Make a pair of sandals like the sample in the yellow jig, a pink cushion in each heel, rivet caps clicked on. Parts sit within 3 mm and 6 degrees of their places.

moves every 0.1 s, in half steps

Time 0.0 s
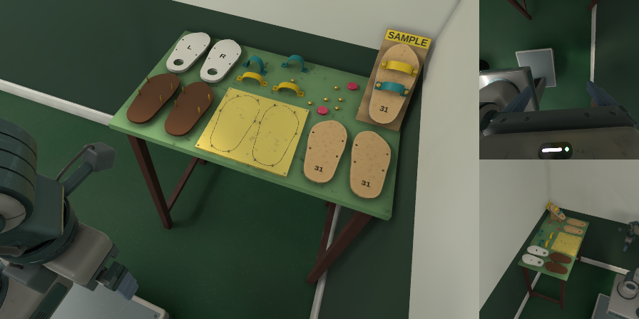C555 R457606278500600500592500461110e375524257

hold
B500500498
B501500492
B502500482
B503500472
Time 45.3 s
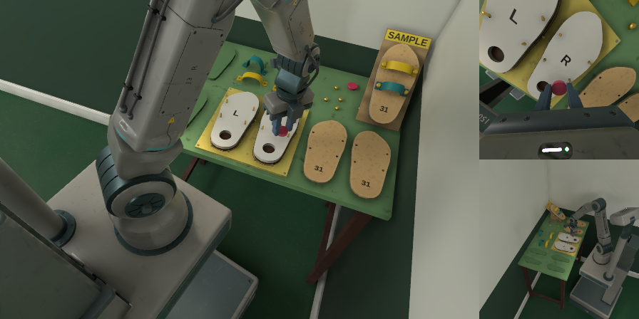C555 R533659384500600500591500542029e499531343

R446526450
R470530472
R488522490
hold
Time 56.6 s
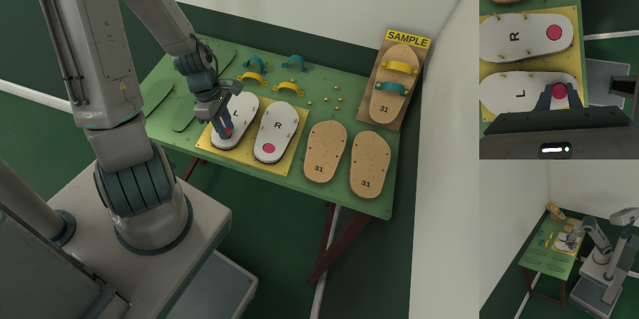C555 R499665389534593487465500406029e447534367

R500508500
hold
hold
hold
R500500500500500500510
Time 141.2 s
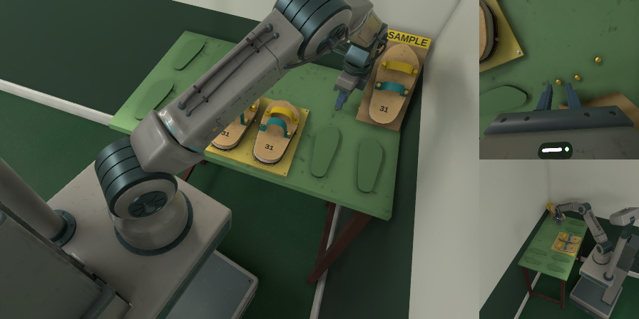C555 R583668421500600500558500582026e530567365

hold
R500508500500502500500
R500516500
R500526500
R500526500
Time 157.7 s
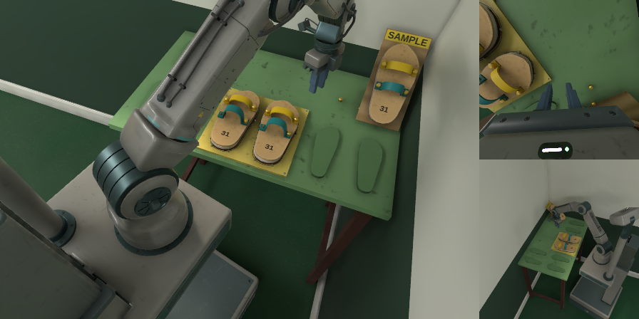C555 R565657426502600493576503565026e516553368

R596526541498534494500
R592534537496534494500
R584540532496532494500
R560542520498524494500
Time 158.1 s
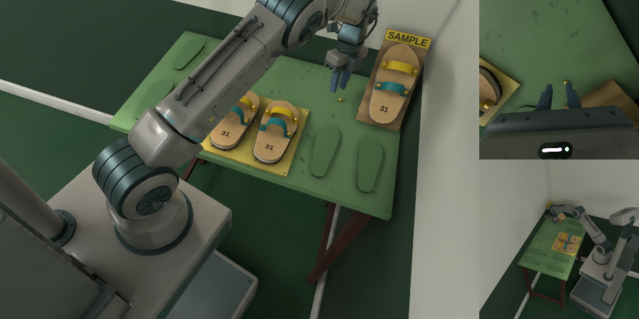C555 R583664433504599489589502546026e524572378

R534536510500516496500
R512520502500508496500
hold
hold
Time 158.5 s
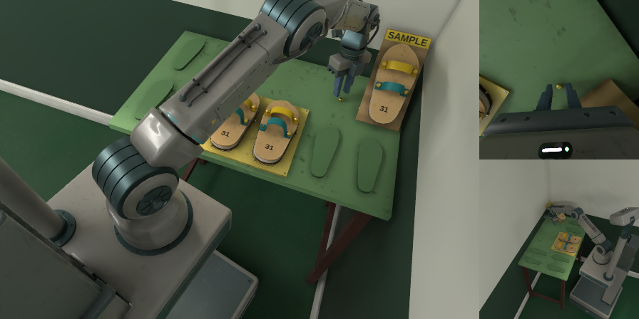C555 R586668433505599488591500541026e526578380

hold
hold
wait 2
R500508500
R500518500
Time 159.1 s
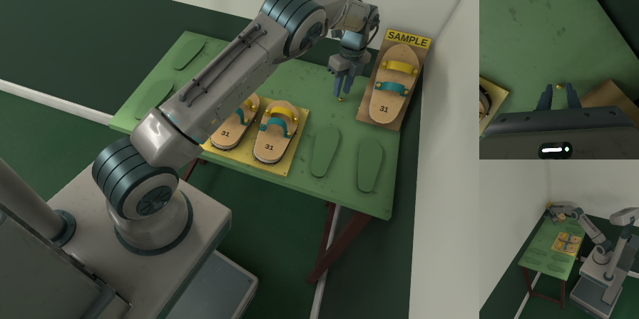C555 R586669433505599489591500541026e526578380

R500526500
R502528498
R502518498
R500508498
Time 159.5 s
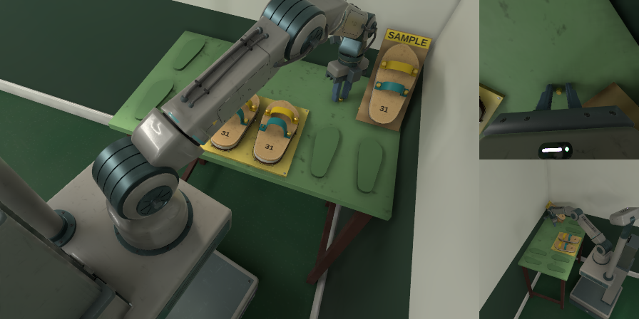C555 R586673433505599489591500541026e527580381

hold
hold
hold
R500500500500500500474
hold
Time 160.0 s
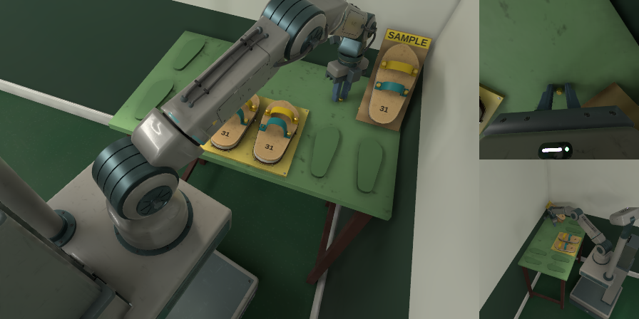C555 R586674433505599489591500541012e527580381

hold
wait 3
R498482500500498500500
R492460500502492502500
R470438490502484502500
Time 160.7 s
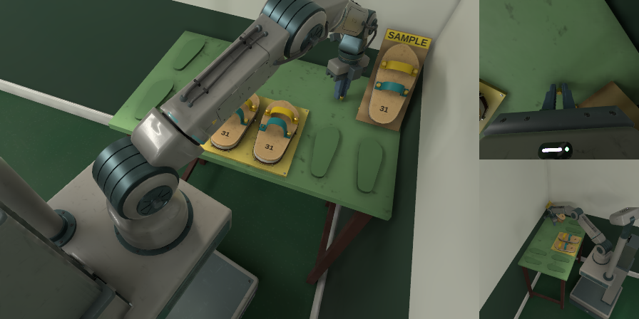C555 R585671433505599489591500542011e526578380

R446428474500476500500
R426432462500472500500
R416444454500472502500
R412460448500472502500
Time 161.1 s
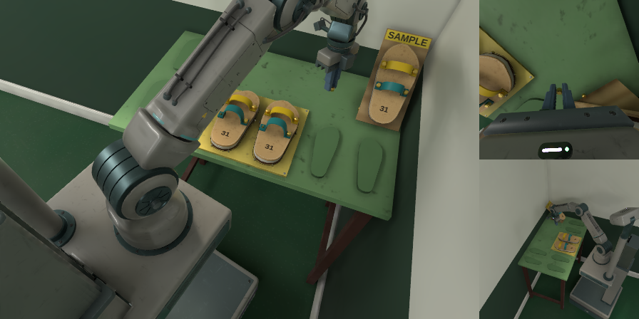C555 R571657426507599491581500559011e518558371

R410466443500472500500
R408472443500470500500
R408480443498472502500
R406488441498472502500
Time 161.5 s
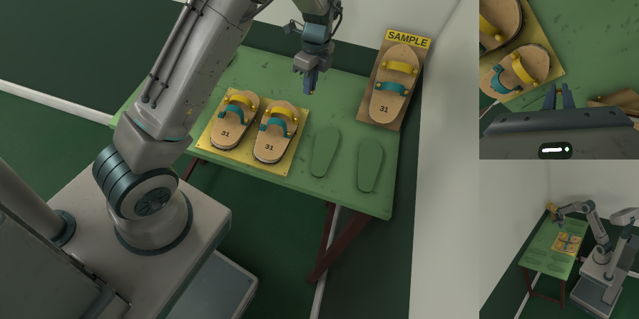C555 R553651415509599493567499575011e506542360

R406492441500472500500
R406498441500470500500
R408510441498470500500
R412528444498472500500
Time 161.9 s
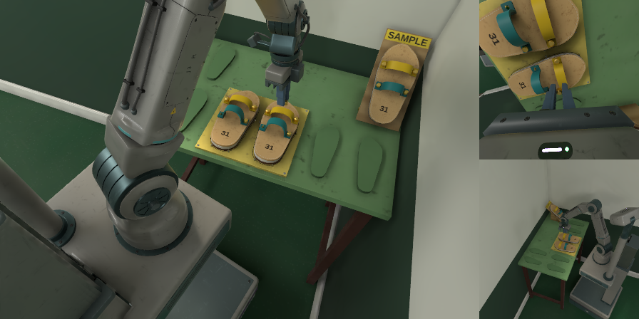C555 R533651403511599495549499587011e494532351

R422542450498474500500
R448546468500480500500
R476542486500486502500
R494526496500492502500
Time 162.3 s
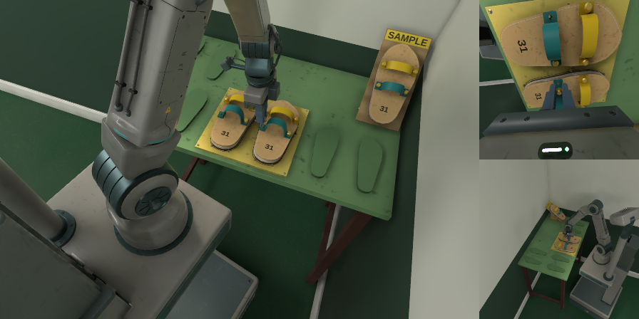C555 R522659396512599496536500593011e491531351

hold
R500500500
hold
hold
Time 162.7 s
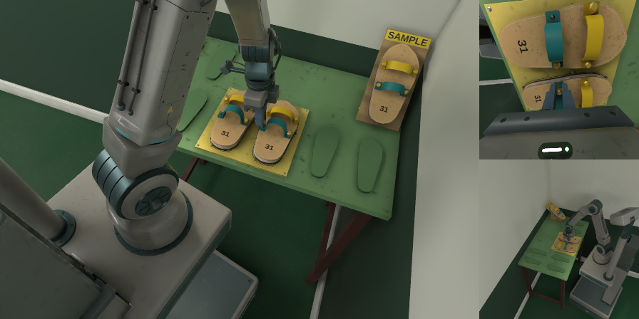C555 R522661396511599496534500594011e492531351

hold
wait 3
R500508500
R500514500
R500518500
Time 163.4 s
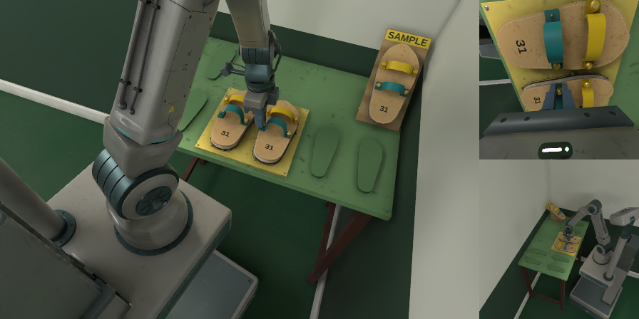C555 R522663396511599496534500594011e493532352

R500516500
R498510500
hold
R500500500
hold
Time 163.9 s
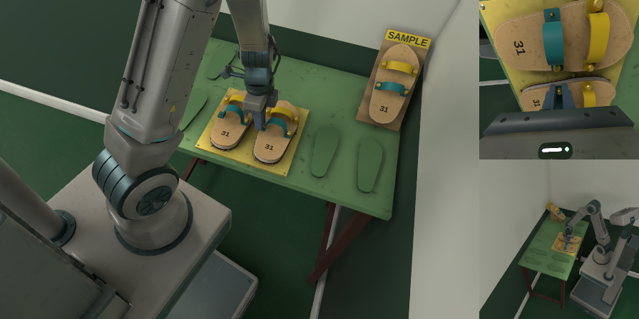C555 R522664396511599496534500594011e494533354

R500500500500500500510
R500500500500500500506
R500498500
R500488500
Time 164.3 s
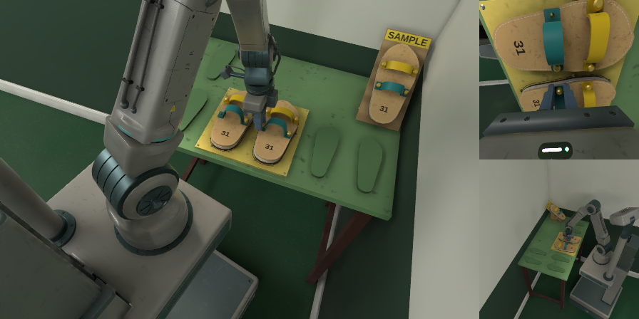C555 R522664396511599496534500594017e494533354

R500478500
R502484498504500512500
R504496498508500522500
R508502498506502520500
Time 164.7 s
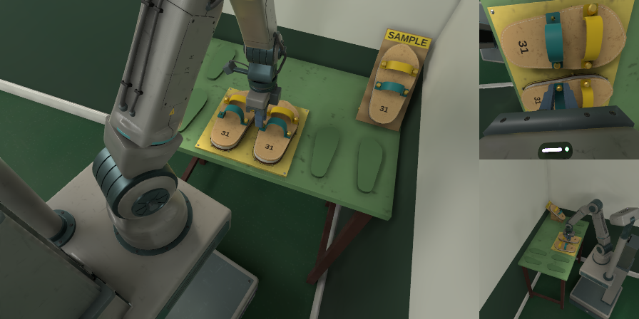C555 R522662395504600499534500594017e496532349

hold
hold
R498500500500500500483
hold
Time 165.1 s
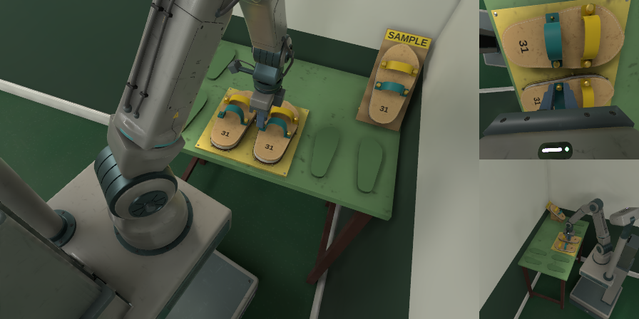C555 R522662395500600500535501594017e498533348

hold
hold
hold
hold
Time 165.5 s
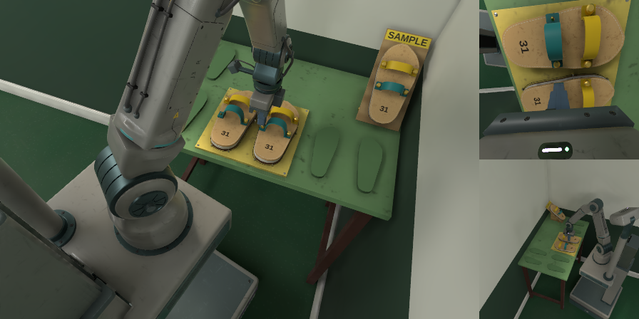C555 R522662395500600500535501594000e498533348

hold
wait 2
R500508500
R500518500
R500526500
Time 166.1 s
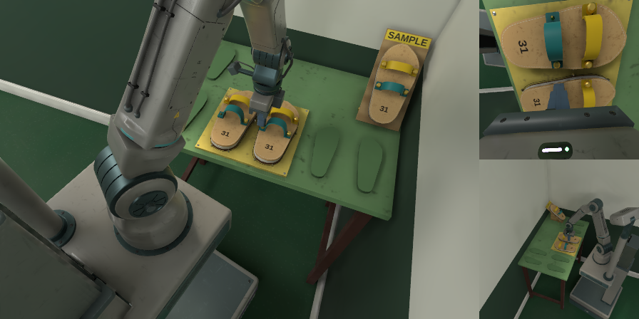C555 R522663395500600500535500594000e499533349

R500530500
R500532500
hold
hold
R502496500498500500500
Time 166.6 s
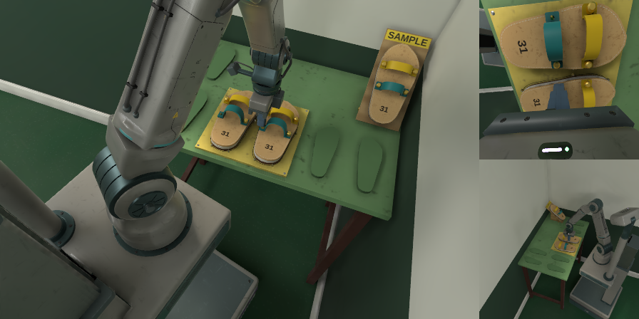C555 R522663395501600500535500594000e499533349

R508464504496500496500
R526440520490504484500
R542438538484506476514
R562460558480508470500
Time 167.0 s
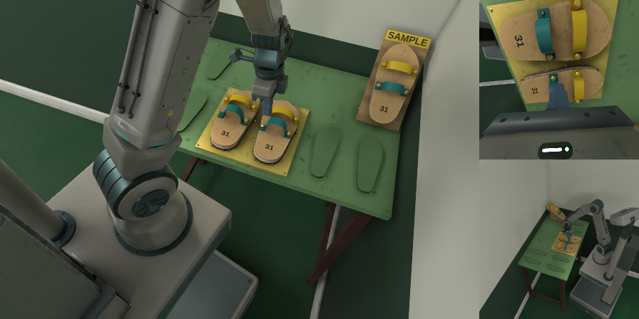C555 R527653399510599493537503593000e493531350

R574482564478508468500
R578498564480508468500
R580506562482508468500
R584514558482508466500
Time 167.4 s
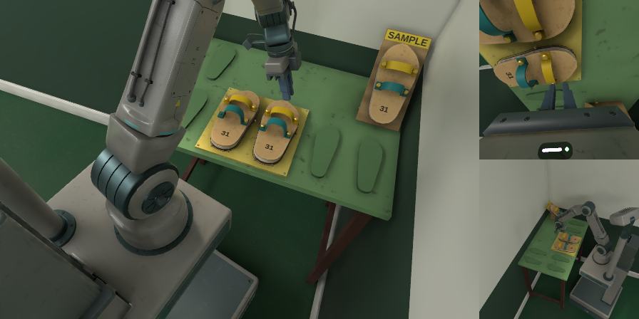C555 R542652412531593478544507590014e496539366

R584518556482508466500
R584522554482508466500
R586524548482506466500
R590528543482506464500
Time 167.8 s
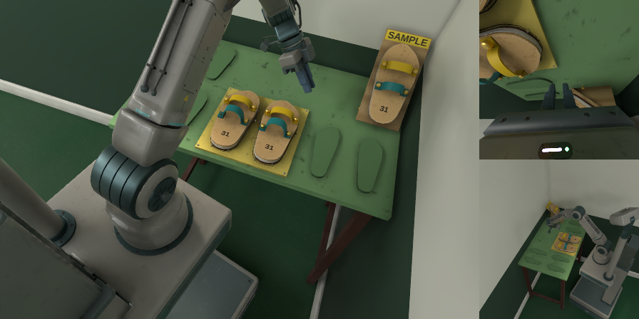C555 R560656423549579464551507586014e498554383

R592532537484506464500
R592534527484506464500
R594536515484504466500
R594538501484504466500
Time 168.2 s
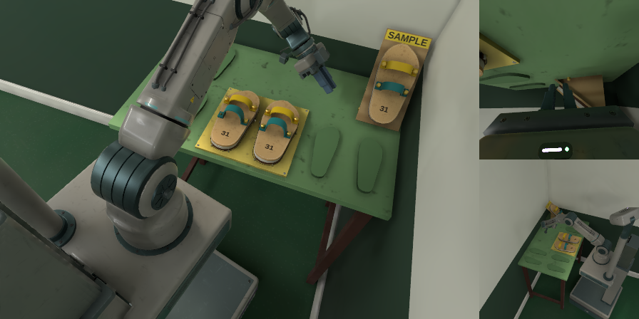C555 R576661429563562454555504583014e501574397

R590536487484504466500
R570530478488502472500
R548522478492500482500
R524510484496500492500
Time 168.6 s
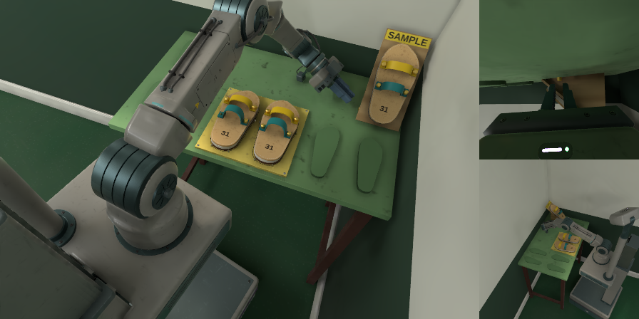C555 R593668426574542447558500581014e504590403

hold
hold
hold
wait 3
R508504496500488498500
